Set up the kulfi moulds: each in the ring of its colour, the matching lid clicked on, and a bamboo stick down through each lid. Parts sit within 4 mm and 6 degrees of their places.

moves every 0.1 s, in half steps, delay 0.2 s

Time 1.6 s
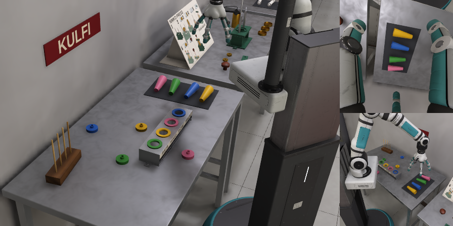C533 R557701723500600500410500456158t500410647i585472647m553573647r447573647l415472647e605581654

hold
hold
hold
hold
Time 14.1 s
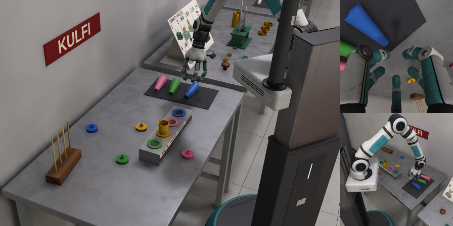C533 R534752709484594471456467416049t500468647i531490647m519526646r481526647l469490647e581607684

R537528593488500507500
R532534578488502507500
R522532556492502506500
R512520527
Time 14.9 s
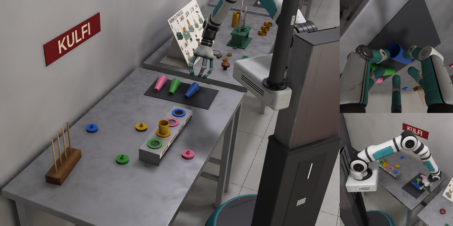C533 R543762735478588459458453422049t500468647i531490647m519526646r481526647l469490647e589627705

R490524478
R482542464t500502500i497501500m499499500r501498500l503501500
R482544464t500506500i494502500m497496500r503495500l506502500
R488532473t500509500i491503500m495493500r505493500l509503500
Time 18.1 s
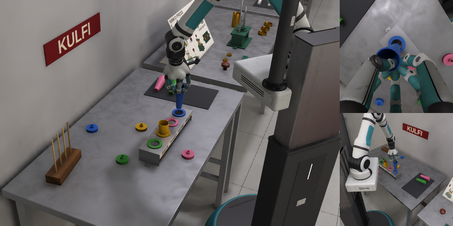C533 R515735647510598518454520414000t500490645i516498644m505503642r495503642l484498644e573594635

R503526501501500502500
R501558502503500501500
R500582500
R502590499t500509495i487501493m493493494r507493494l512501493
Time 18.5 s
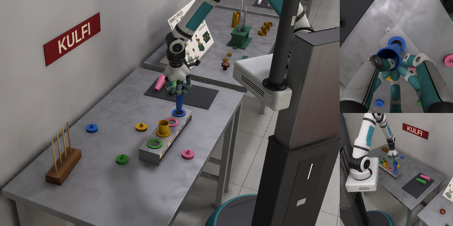C533 R515739648509598518454520414000t500490645i516498644m505503642r495503642l484498644e572595636

R504572500t500503498i496500498m497498498r503498498l504500498
R504544500t500499500i501500500m500501500r500501500l499500500
R503518501
Rt500500499m500500499r500501499
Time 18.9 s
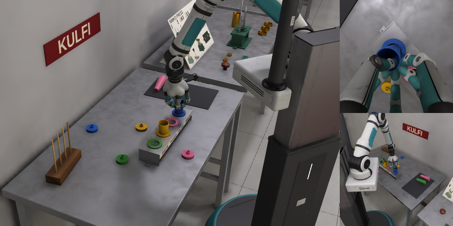C533 R515756648510598518454521414001t500489645i517498645m506504643r494504643l483498644e561606636

Rt500499499i500499499m500500499r500501499l500499499
Rt500497500i502499500m501502500r499502500l498499500
R502498499t500490501i506496501m505508502r495508502l494496501
Rt500489501i507495501m506511503r494511503l493495501
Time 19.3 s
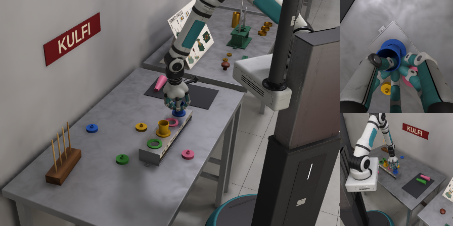C533 R515757648509598519454521414005t500486645i519498645m507506643r493506642l481497645e560607636

Ri505496501m506511503r495511503l495496501
R504498498t500497501i502497501r496507502
Ri500499501m502504501r498504501l500499501
Ri498500501m501502501r499502501l501499501
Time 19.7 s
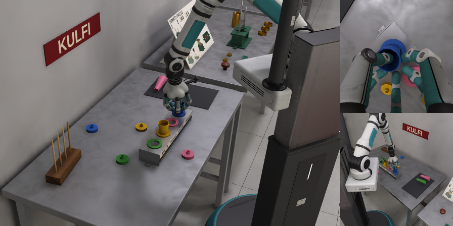C533 R515757648509598518454521414029t500476646i525493646m513517646r487517646l475493646e560607636

Rl502500500
R502498499m500501500l502500500
Rt500499500m500501500r500501500
R501480502t500496500i503499500m502504500r498504500l498499500
R502450505496500502500t500493500i506497500m504506500r496506500l494498500
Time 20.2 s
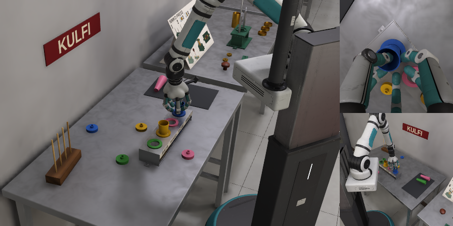C533 R515757648509598518454521414032t500476647i524493647m514519646r486519647l476492646e560607635

R503438531490498502500t500493500i507497500m505506500r495506500l493498500
R507448569485494505500
R507466600481494506500
R507480610481494506500
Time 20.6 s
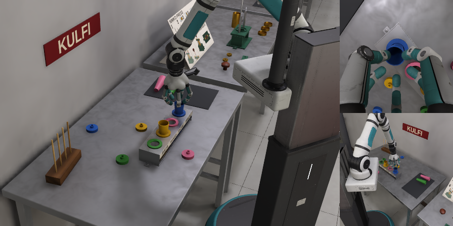C533 R515748652508599514455516412046t500469647i529490647m518525646r482525646l471491646e565602638

R505494611480492504500
R505500609481492506500
R506504609481492506500
R508506608482492508500
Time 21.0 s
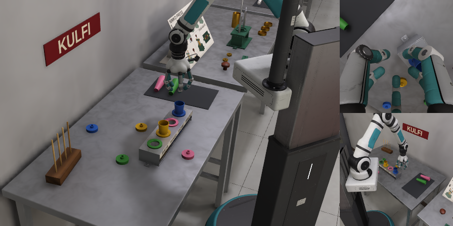C533 R516745675503600499459501409049t500468647i531490647m519526647r481526646l469490646e570599653

R508510608482492508500
R508512608482494508500
R506516609482494508500
R506518609480492509500
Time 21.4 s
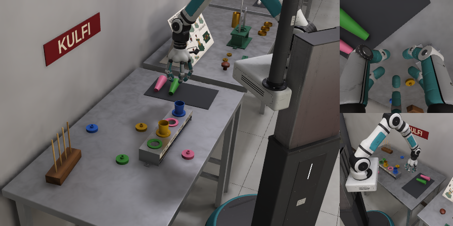C533 R517747701498598483464483408049t500468647i531490647m519526647r481526646l469490646e572608674

R507520606480492509500
R507522606483494510500
R507526604483494510500
R505530601483494510500
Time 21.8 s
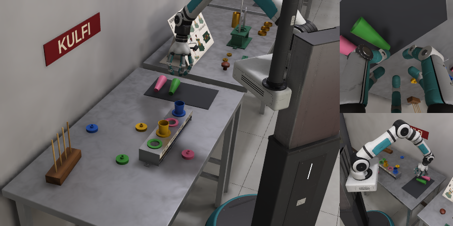C533 R517751721494595470470469410049t500468647i531490647m519526647r481526646l469490646e573618687

R506536587484494509500
R504540568486496508500
R502532543492498506500
R502514519
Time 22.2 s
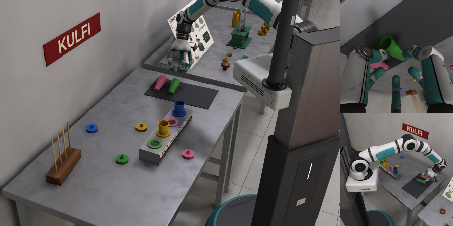C533 R518760742489589456477454414049t500468647i531490647m519526647r481526646l469490646e576645703

hold
hold
R504498498500500500500
hold
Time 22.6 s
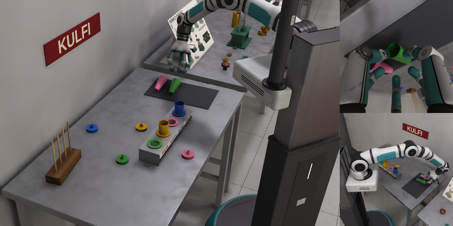C533 R518762745488588455478453415049t500468647i531490647m520526647r481526646l469490646e576650705

hold
R497522477
R490546458t500502500i498501500m499499500r501499500l501500500
R490548457t500506500i494502500m497496500r503496500l505501500
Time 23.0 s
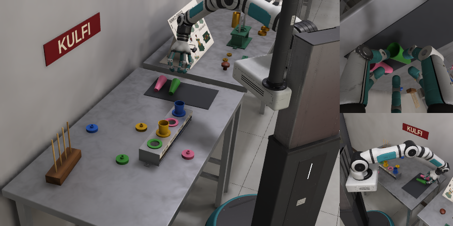C533 R518762745488588455478453415049t500468647i531490647m520526647r481526646l469490646e576650705

R493534470t500509500i491503500m495493500r505493500l508502500
R500516485t500510500i490503500m493492500r506492500l510503500
Rt500510500i489504500m493491500r507491500l511504500
Rt500511500i499500499m493491500r507491500l501500500
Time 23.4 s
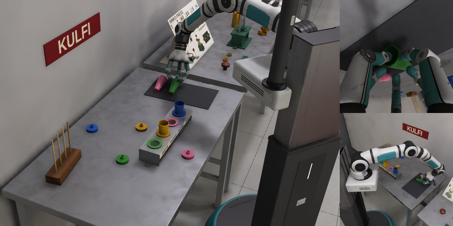C533 R515772737488588454478453415037t500475647i525492647m516521647r484522647l474491647e573652703

Rt500506500m493491500r507491500l499499499
Rt500506499i500499498m496495499r504495499
R501496497t500503498i495501498m498497498r502497498l506501498
R499474494t500508496i488503495m494492494r506492494l512504495
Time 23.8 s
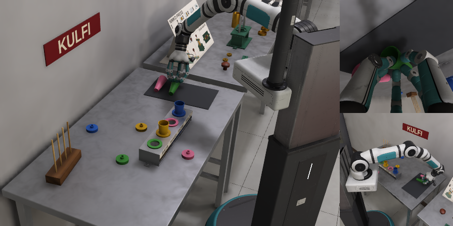C533 R515772737488588454478453415014t500484648i524493647m509512648r491512648l475492647e573652703

R498444486t500509495i487504495m494492494r506492494l513504495
R497418473502500499500r505493495
R494410457504502498500t500507496i487502494m495494495r505494495l513502494
R489420435507504495500t500507496i487501494m494495496r506495496l513501494
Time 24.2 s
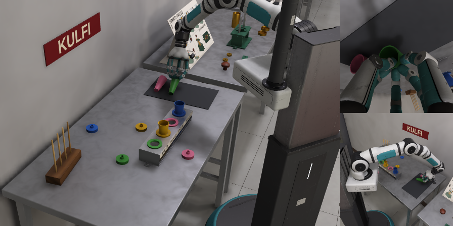C533 R515764735488588455478453415004t500489646i521496646m506506644r493506644l478496646e573647702

R483438411509506491500t500508496m494495496r507495496
R482450399511508491500t500509495i489500494m493494495r507494495l511500495
R483456396511508491500t500510494i487501494m493493494r508493494l512501494
R483460396511508491500t500511493i486501493m492492493r509493493l514501493
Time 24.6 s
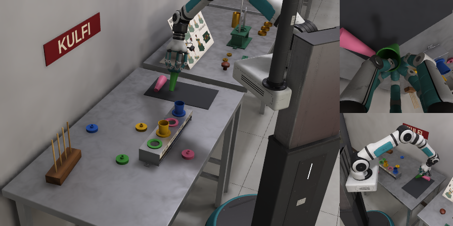C533 R512749719490591460472459413000t500490645i517498645m506504643r494504643l482497645e572627692

R482462394511508491500t500512493i485502492m491492492r509492492
R481462393512508493500t500512492i484502491m491491491r510491491l515501492
R481464393512508493500t500513492m490490491r510490491l516501492
R481466393512508493500t500514491i483502490m490489490r511490490l517502491
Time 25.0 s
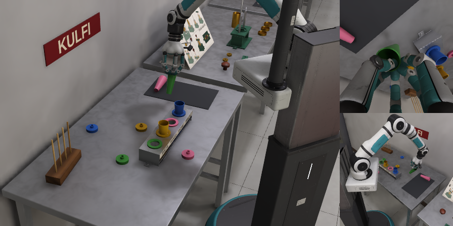C533 R507740694495595471464471411000t500490645i516498644m505504642r494503642l483497644e571608673

R482468394512508493500t500515490i482502489m489489489r511489489l518502490
R484468394512508493500i481503488m489488488r512488488l519502489
R483470392510510493500t500516489i480503488m488487487r513487487l521503487
R480472391510510493500t500517488i479503487l522503486
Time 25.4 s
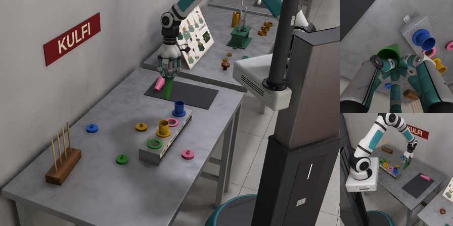C533 R503735675498598479458480412000t500490645i516498644m505503642r494503642l483498644e571602661

R480472391512510493500t500518488m487486486r513486486
R480474391513508494500t500519487i478503486m486485485r514485485l523503485
R482476390513508494500t500518488i479502487m487486486r513486486l521503486
R482478390513510494500t500513492i484502491m491491492r509492492l515501491
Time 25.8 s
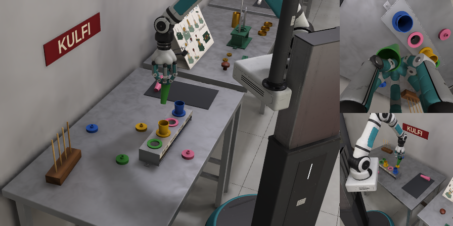C533 R498728649503599490450492414000t500490645i515499644m505503642r495503642l485498644e571597643

R482480390511510495500t500514491i483502490m490490491r510490491l516502490
R482486390511510495500
R482488390513510494500t500513491i484502490m491491491r509491491l515501491
R482494390513510494500
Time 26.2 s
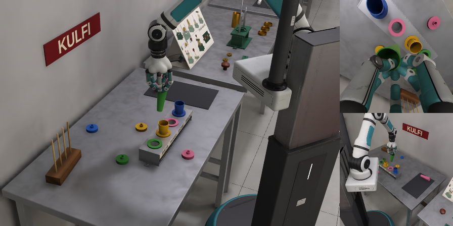C533 R495725628506600498445501417000t500490645i516498644m505503642r495503642l484498644e570597634

R482500390513508494500t500513492
R483512392513508494500
R484526395512510497500
R491544421510508498500
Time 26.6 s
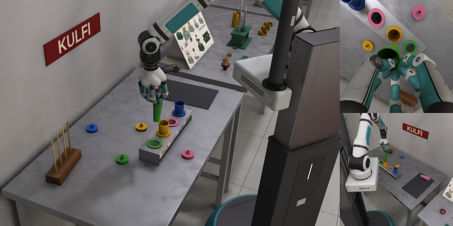C533 R490725605510599507440512421000t500490645i516498644m505503642r495503642l484498644e566602621

R497556453510506498500
R500542480506504499500
R502518495
R503500501
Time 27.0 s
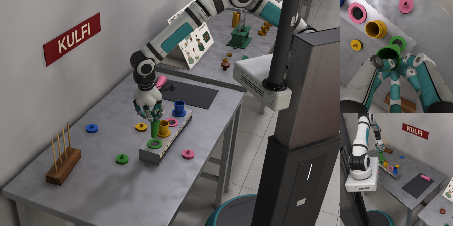C533 R488735590513598516436520426000t500490645i516498644m505503642r495503642l484498644e559614609

hold
hold
hold
hold
R502498504
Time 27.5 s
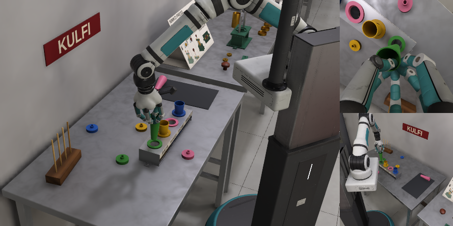C533 R488735590513598515435520426000t500490645i516498644m505503642r495503642l484498644e559614609

hold
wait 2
R503526501500500496500
R501556502501500493500
R501584502502500495500
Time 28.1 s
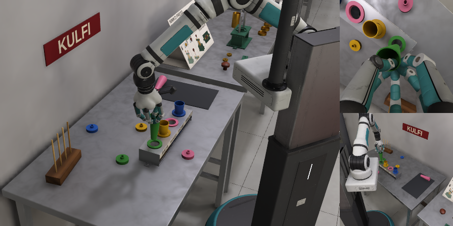C533 R488735590513598515436520426000t500490645i516498644m505503642r495503642l484498644e559614609

R501590502t500510494i488501493m493493494r507493494l512501494
R503572501t500503498i496500498m498498498r503498498l504500498
R503544501t500499500i501500500m500501500r500501500l499500500
R503518501
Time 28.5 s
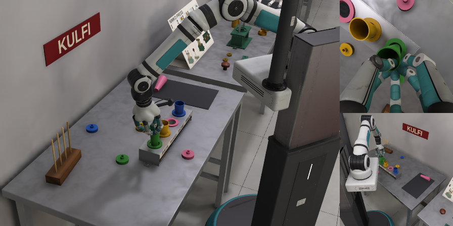C533 R488751590517597516436523426000t500489645i516498644m505503642r495503642l484498644e553626607

Rm500501499r500500499l500500499
Rt500499499i500500499m500501499r500500499
Rt500497500i501499500m501502500r499502500l499499500
Rt500490501i506496501m505508502r495508502l494496501
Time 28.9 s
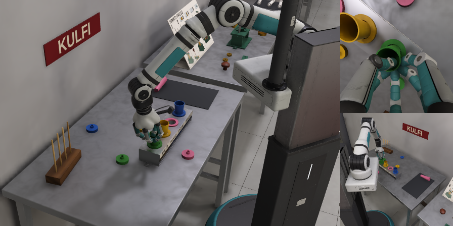C533 R488757590516597516436523426003t500488646i519498645m507505642r493505643l481498645e551629607

Rt500490501i507495501m506511503r494512503l493495501
Rm506511503r494511503l494496501
R503494501t500498500i501497501m503507502r497507502l498498501
R503470507498500501500t500496501i503497501m503506502r497506502l497498501
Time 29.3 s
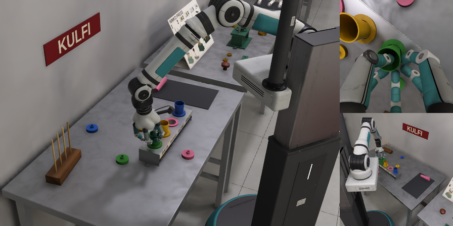C533 R488757590516597516436523426025t500477646i525494646m512515645r488515645l475493646e551629607

R504444518496498502500t500493501i506497501m504507501r496507501l494497501
R506442552493496505500t500491500i508497500m505508500r494508500l492496500
R511458589490492507500m504506500r496506500l494498500
R513474610488492507500i502499500l498499500
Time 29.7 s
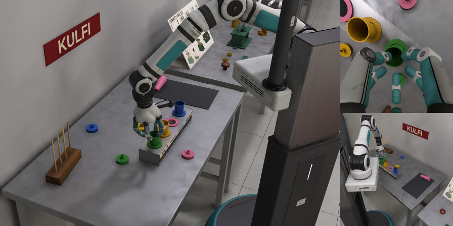C533 R489749595514598514437520425041t500470647i530490647m516523646r483523646l470490646e554621611

R514482612488492507500i499500500l501500500
R513490610488490507500
R512494613488490507500
R514498612488492507500
